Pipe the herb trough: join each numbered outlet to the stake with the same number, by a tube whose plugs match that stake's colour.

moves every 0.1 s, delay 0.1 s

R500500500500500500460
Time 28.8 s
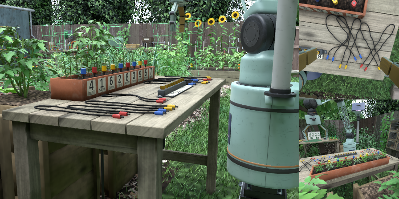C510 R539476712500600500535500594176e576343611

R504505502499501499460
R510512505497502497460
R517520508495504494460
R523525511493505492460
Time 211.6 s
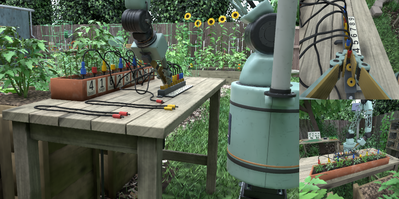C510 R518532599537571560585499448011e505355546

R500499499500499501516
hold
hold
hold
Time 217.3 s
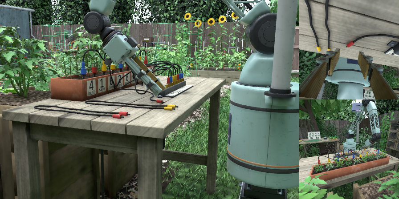C510 R506534545568571482525500597058e494366554

R501508504499518500500
R501509503500518500500
R501511503500519500500
R501511502500519501500
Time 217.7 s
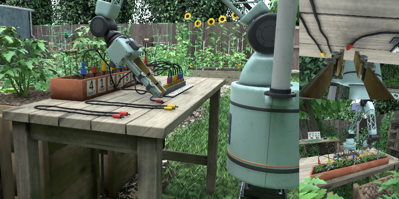C510 R506538546562570465550499586027e494368567

R500510502500518501500
R500507501500517501500
R501505500500511501500
R501503500
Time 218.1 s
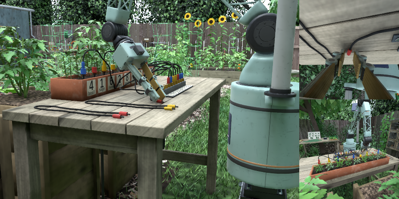C510 R507542547551570451569500572027e496369575

R499502499
hold
hold
R500501500500499500490
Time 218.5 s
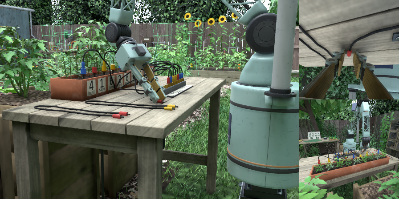C510 R507542546549571449572500569027e497369577

R500501500500499500490
R500501500500500500490
R500501500500500500480
hold
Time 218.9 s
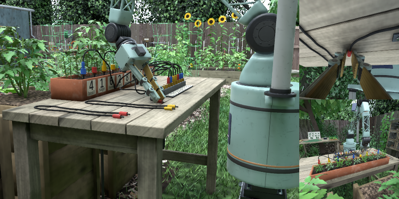C510 R507542546549571449572500570014e496369577

R500500500
hold
hold
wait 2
R500490500502502505500
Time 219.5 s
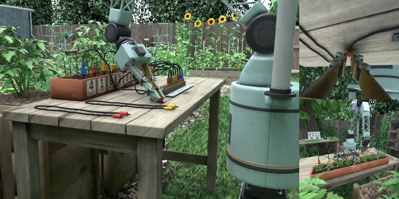C510 R507542546549571449572500570011e496370577

R500480500504503510500
R501473502506504513500
R498472504507505513500
R498469506506505513500
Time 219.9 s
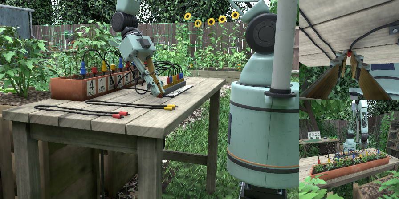C510 R507534547536580452575506566011e516352571

R497468509506504513500
R496468514506504513500
R494468519506505514500
R492467524507505515500
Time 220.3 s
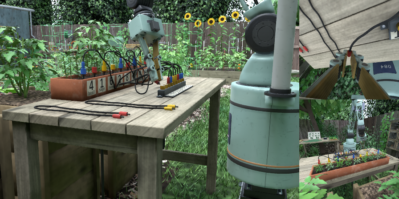C510 R505520552514590459577516562011e543336564

R490467531508506515500
R489469536509506515500
R487472540510506515500
R486474543512507514500
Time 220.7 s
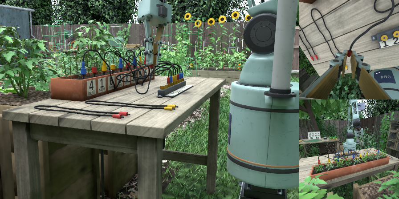C510 R501507564492594467577527558011e563329559

R485478547513507513500
R484481549514508512500
R484484551515508511500
R484487552517509510500
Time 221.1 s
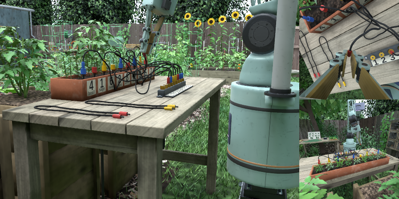C510 R495497584471594484577533555011e578325554

R484491553518510508500
R485493554518510507500
R485495554519510505500
R485497554519510503500
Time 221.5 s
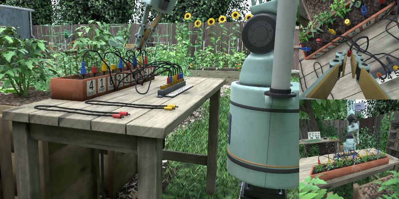C510 R488492607459591509579531552011e581324552

R484499553519510501500
R485501554519511500500
R484504553518511499500
R485508552516512497500
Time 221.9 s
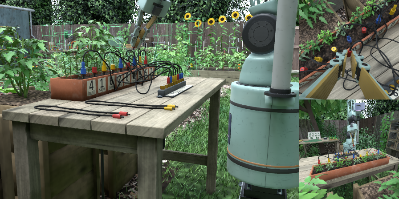C510 R482491630459583537585521547011e573326557

R483511549515512497500
R485516542513511497500
R486521534512510496500
R488524525509509496500
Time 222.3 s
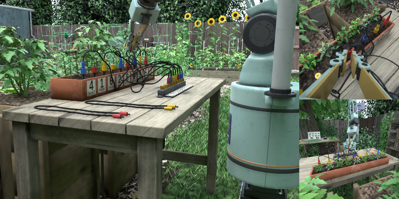C510 R476496652470576558593509535011e555333567

R490524516507507496500
R494521510505505496500
R496512503503503498500
hold
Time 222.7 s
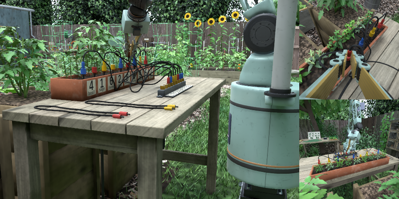C510 R472505660482571568597500526011e537341574

hold
R500501500
hold
hold
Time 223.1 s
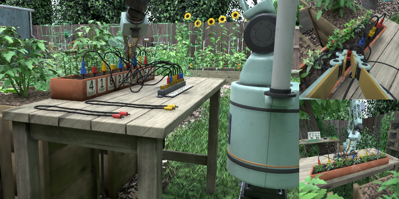C510 R472506660483571569597500524011e535342574

hold
R498502504
R497503508
R498505506
R500505502
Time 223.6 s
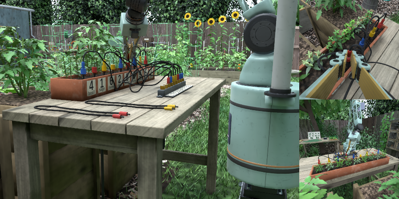C510 R471507662483571568597500524011e533343576

R500505500
R500506500
R500506500
R500506501
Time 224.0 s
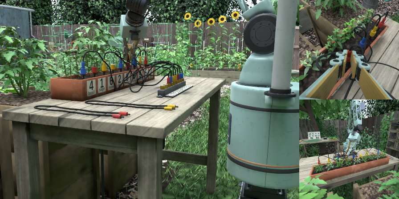C510 R471509662483571569597500524011e532344577

hold
hold
hold
R500506501
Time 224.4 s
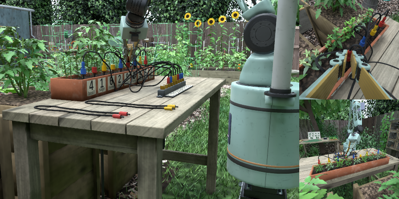C510 R471510662483571569597500524011e531345577

R500510501499500500500
R500513501498500500500
R500515502497500499500
R499514502
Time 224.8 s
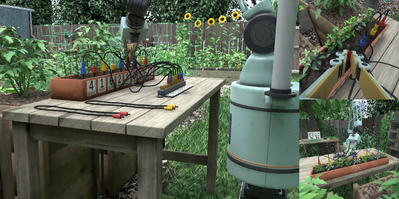C510 R471511662482570569597501524011e530346578

hold
hold
R500507500498499500500
R500503500
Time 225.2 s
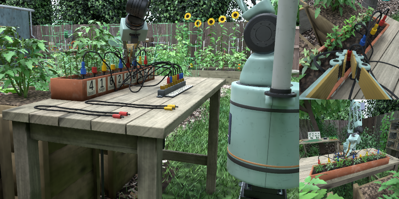C510 R471512662483570569597500524011e529346578

R500501500498500499500
R500500499499500499500
R500500499501499501500
hold
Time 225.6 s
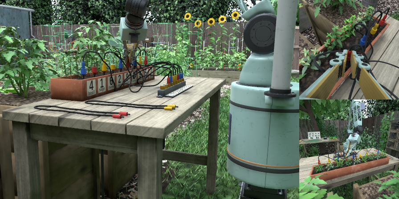C510 R471512662482570569597500525011e530346578

hold
R500499499499500500516
hold
hold
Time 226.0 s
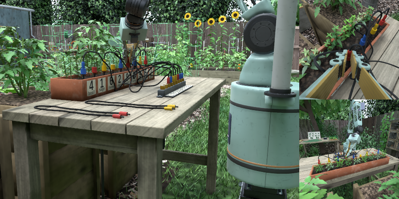C510 R471512662484571568597500524011e530346578

R500500500
R500500500
R501496496
R503490490
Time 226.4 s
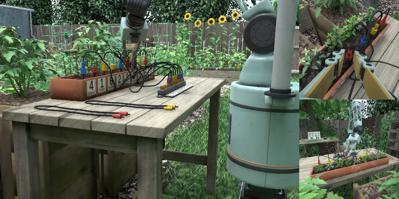C510 R471512662482571568597500525027e531345577

R505481482
R505475476
R508471471498497501500
R510471469495494503530
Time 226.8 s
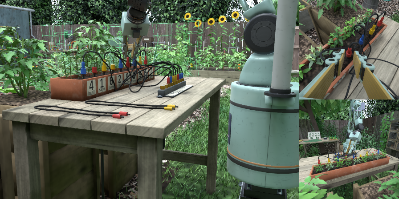C510 R473504655482570569597501525027e537340571

R513473465491491504500
R513481461489489503500
R515487457487488503500
R515493452486487503500
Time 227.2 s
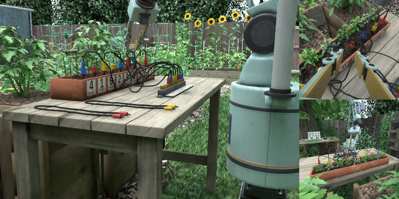C510 R479493637469577556592509538052e564328557

R517498449485486502500
R516502447484486501500
R515505447483487501500
R514509447482488499500
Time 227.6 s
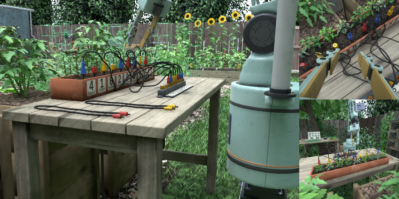C510 R486491615458584533583521552057e581324549

R514513447482488498500
R516514447483487496500
R514514447484487494500
R514514447484487492500
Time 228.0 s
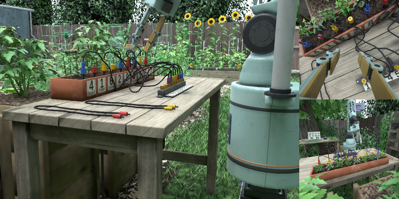C510 R491495595457590510575530559057e585323547

R515515448485487491500
R516515448486487490500
R516516449487487488500
R516516450488487487500
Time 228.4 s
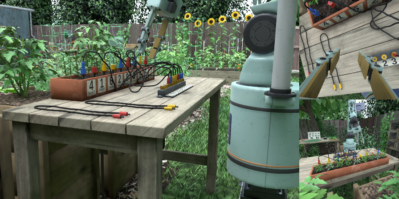C510 R499501569471594483567532567057e578324549

R516517451489488486500
R515518453490488485500
R514519456491488484500
R513519459492489484500
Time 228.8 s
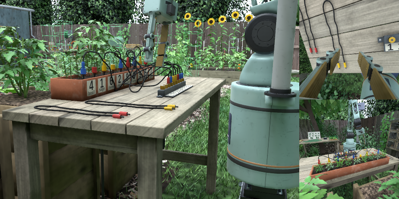C510 R505508551492595470562528573057e568326551

R512519462494490484500
R511520466495490483500
R510521470495490483500
R509522475496490483500
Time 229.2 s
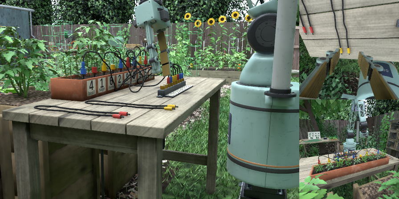C510 R510516534520592465556519581057e545333550

R508522479497490484500
R506523484498490484500
R506522489499490484500
R504521492499491485500
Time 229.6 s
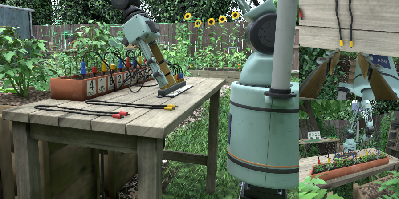C510 R514527524550581469544507589057e512350544

R504517495499493488500
R503514498500494491500
R502508499500496495500
hold
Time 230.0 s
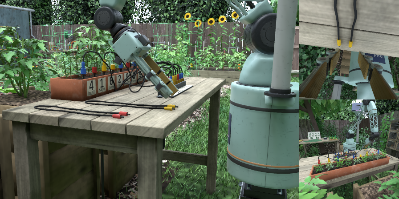C510 R516533523565571475535500594057e498361541

hold
hold
R501507500500500501470
R502514500
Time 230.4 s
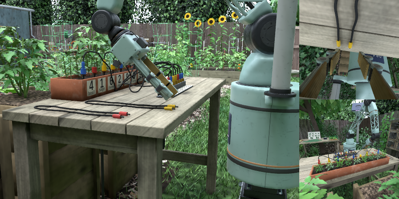C510 R516534522567570476534500594057e496362541

R501517499
R500516500
R500512500
R500507500
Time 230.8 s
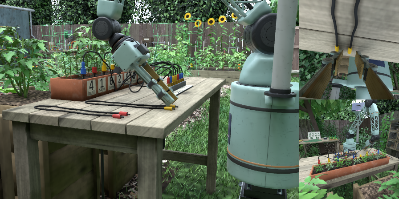C510 R516541522567570476534500594027e490368541

hold
R500501500
R500501500500500500490
R500501500500500500490
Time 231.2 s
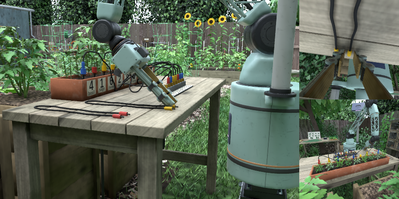C510 R516542522567571476534500594027e490368541

R500501500500500500490
R500501500500500501490
R500501500500500500483
hold
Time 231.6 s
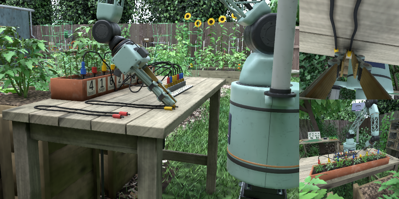C510 R516542522567570476534500594017e490368541

hold
hold
hold
hold
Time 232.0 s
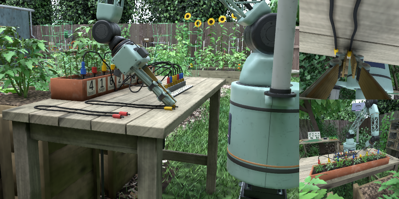C510 R516542522567570476534500594011e489369541

hold
hold
R499495500500504504500
R497489501501509507500
R496483503501513510500
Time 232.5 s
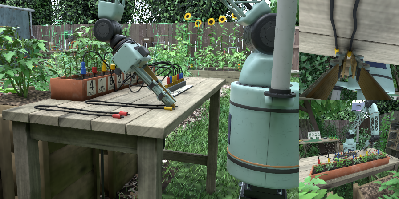C510 R516541522564572474538501593011e491367542

R494481504501514511500
R493479506501515512500
R491478506501515512500
R489478508501514512500
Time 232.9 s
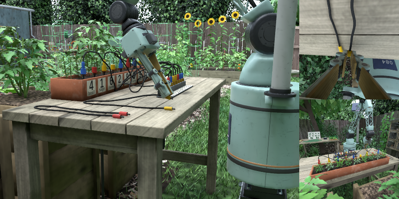C510 R513533524543582463556507582011e509352549

R487479510502513512500
R484480512502513512500
R481481514502514513500
R479482516503514513500
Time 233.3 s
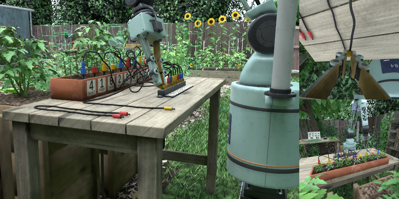C510 R505523530515590459571519567011e536337553

R477483518503514512500
R475484520504514512500
R473485521505514512500
R472486522505515512500
